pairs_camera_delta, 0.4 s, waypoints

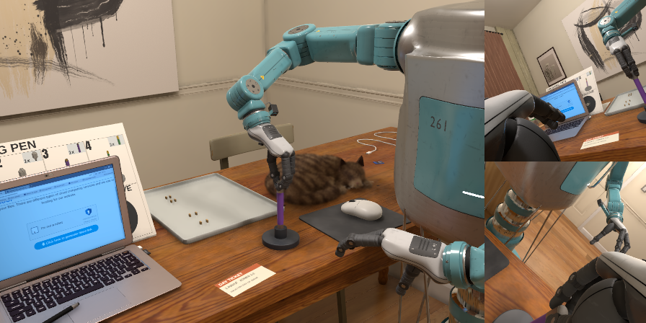R 86 50 1080, 4 95 31, 57 24 -79, 6, tips 19 35 124, 24 56 126, 5 56 125. L 219 178 787, -36 55 75, 80 59 -5, 96, tips 15 12 123, 21 -106 124, 4 -106 125. Base. Camera 535, -4 -95 -31

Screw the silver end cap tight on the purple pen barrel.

R: position x=-1 y=+1 z=+0 rotation rx=-0.2 ry=-2.7 rz=-0.9 grip=+4 thumb thumb_x=+0 thumb_y=-3 thumb_z=+0 index index_x=+0 index_y=+3 index_z=+0 middle middle_x=+0 middle_y=+3 middle_z=+0 | L: position x=+0 y=+0 z=+0 | base forward=+0 left=+0 turn_left=+0.0
